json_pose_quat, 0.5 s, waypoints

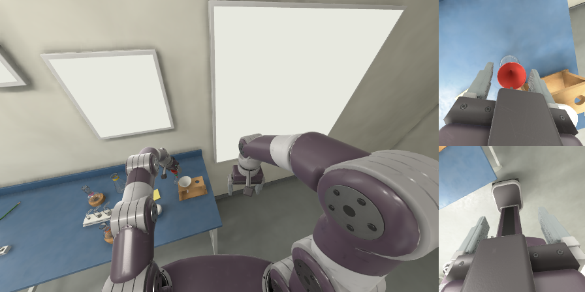R 333 -107 1239, 0 0 -100, 0 -100 0, 94. L 657 267 982, 32 -9 -94, -26 -96 0, 67. Base. Camera 27 -2 1733, 75 -3 -66, -4 -100 0
{"right": {"position": [0.333, -0.107, 1.239], "rotation": [0.000, 1.000, 0.000, -0.001], "gripper": 0.094}, "left": {"position": [0.657, 0.267, 0.982], "rotation": [0.022, 0.977, -0.131, 0.169], "gripper": 0.067}, "base": [0.000, 0.000, 0.000]}

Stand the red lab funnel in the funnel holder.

{"left": {"position": [0.659, 0.268, 0.982], "rotation": [0.022, 0.977, -0.128, 0.169], "gripper": 0.059}}
